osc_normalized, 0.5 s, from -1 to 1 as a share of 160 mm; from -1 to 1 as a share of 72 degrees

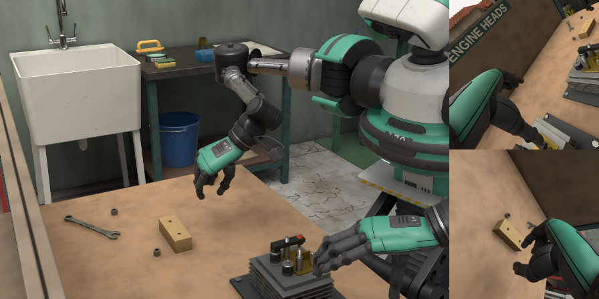R 418 -278 897, -8 -34 -94, 97 -25 1, 17, tips 15 25 124, 15 69 126, 6 43 74, -10 40 66, -21 39 59. L 503 189 965, 24 -26 -94, -57 75 -35, 96, tips 15 12 123, 21 -106 124, 4 -106 125, -13 -107 122, -28 -104 102. Base. Camera 1060 577 1441, -58 -72 -38, -78 63 -2

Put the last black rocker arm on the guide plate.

[-0.384, -0.639, -0.171, -0.028, 0.018, -0.268, 0.65, 0.000, 0.000, 0.000, 0.000, 0.000, 0.000, 0.000, 0.000, 0.000, 0.000, 0.000, 0.000, 0.000, 0.000, 0.000, 0.000, 0.000, 0.000, 0.000, 0.000, 0.000, -1.00, 0.000, 0.000, 0.000, 0.000, 0.000, 0.000, 0.000, 0.000, 0.000, 0.000, 0.000, 0.000, 0.000, 0.000, 0.000, 0.000, 0.000, 0.000]
